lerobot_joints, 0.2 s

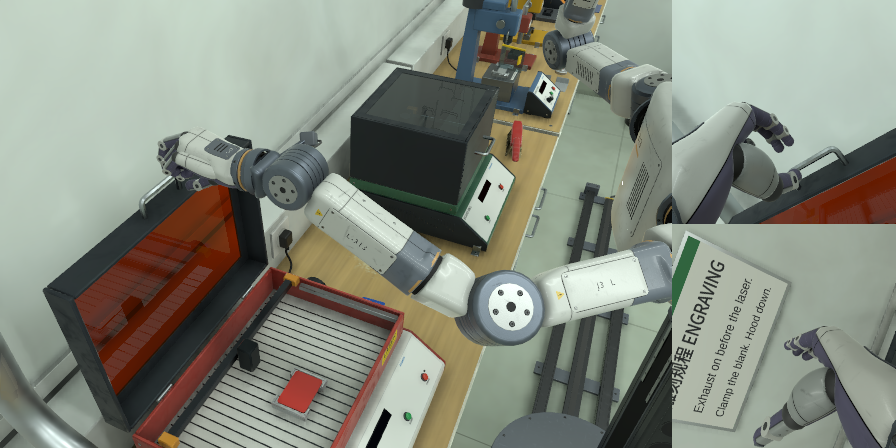R joints 76 64 1 125 51 -98 134, 432 -400 814, 90 41 16, 44 -88 -20, 96, tips 15 -12 123, 21 106 124, 4 106 125, -13 107 122, -28 104 102. L joints 83 31 -48 54 57 -34 3, 859 278 565, 69 -15 -71, -69 14 -70, 29, tips 15 -25 124, 23 -69 126, 6 -69 125, -10 -40 66, -21 -39 60. Torso joints 821. Base. Camera 453 956 1078, 18 -75 -63, -97 -23 0
{"right_j1.pos": 75.5, "right_j2.pos": 63.9, "right_j3.pos": 1.3, "right_j4.pos": 124.6, "right_j5.pos": 51.0, "right_j6.pos": -98.2, "right_j7.pos": 134.1, "right_grip.pos": 100, "right_thumb_x.pos": 14.9, "right_thumb_y.pos": -12.0, "right_thumb_z.pos": 123.1, "right_index_x.pos": 21.1, "right_index_y.pos": 105.6, "right_index_z.pos": 124.2, "right_middle_x.pos": 3.9, "right_middle_y.pos": 106.3, "right_middle_z.pos": 125.3, "right_ring_x.pos": -12.6, "right_ring_y.pos": 106.7, "right_ring_z.pos": 121.6, "right_little_x.pos": -28.1, "right_little_y.pos": 104.4, "right_little_z.pos": 102.2, "left_j1.pos": 82.7, "left_j2.pos": 31.3, "left_j3.pos": -47.7, "left_j4.pos": 54.5, "left_j5.pos": 57.0, "left_j6.pos": -34.4, "left_j7.pos": 3.1, "left_grip.pos": 30, "left_thumb_x.pos": 15.4, "left_thumb_y.pos": -25.2, "left_thumb_z.pos": 124.3, "left_index_x.pos": 23.5, "left_index_y.pos": -69.0, "left_index_z.pos": 125.8, "left_middle_x.pos": 6.3, "left_middle_y.pos": -69.0, "left_middle_z.pos": 125.3, "left_ring_x.pos": -9.8, "left_ring_y.pos": -40.3, "left_ring_z.pos": 66.3, "left_little_x.pos": -21.3, "left_little_y.pos": -39.2, "left_little_z.pos": 59.6, "t1.pos": 821.4, "forward.pos": 0.0, "left.pos": 0.0, "turn_left.pos": 0.0}

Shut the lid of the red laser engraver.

{"right_j1.pos": 75.6, "right_j2.pos": 63.9, "right_j3.pos": 1.3, "right_j4.pos": 124.6, "right_j5.pos": 51.1, "right_j6.pos": -98.2, "right_j7.pos": 134.1, "right_grip.pos": 100, "right_thumb_x.pos": 14.9, "right_thumb_y.pos": -12.0, "right_thumb_z.pos": 123.1, "right_index_x.pos": 21.1, "right_index_y.pos": 105.6, "right_index_z.pos": 124.3, "right_middle_x.pos": 3.9, "right_middle_y.pos": 106.3, "right_middle_z.pos": 125.3, "right_ring_x.pos": -12.6, "right_ring_y.pos": 106.7, "right_ring_z.pos": 121.6, "right_little_x.pos": -28.1, "right_little_y.pos": 104.3, "right_little_z.pos": 102.2, "left_j1.pos": 84.2, "left_j2.pos": 25.1, "left_j3.pos": -47.6, "left_j4.pos": 42.0, "left_j5.pos": 61.9, "left_j6.pos": -29.1, "left_j7.pos": -6.4, "left_grip.pos": 30, "left_thumb_x.pos": 15.5, "left_thumb_y.pos": -24.9, "left_thumb_z.pos": 124.3, "left_index_x.pos": 23.4, "left_index_y.pos": -68.8, "left_index_z.pos": 125.9, "left_middle_x.pos": 6.3, "left_middle_y.pos": -69.3, "left_middle_z.pos": 125.1, "left_ring_x.pos": -9.8, "left_ring_y.pos": -40.3, "left_ring_z.pos": 66.3, "left_little_x.pos": -21.3, "left_little_y.pos": -39.3, "left_little_z.pos": 59.2, "t1.pos": 821.4, "forward.pos": 0.0, "left.pos": 0.1, "turn_left.pos": 0.0}
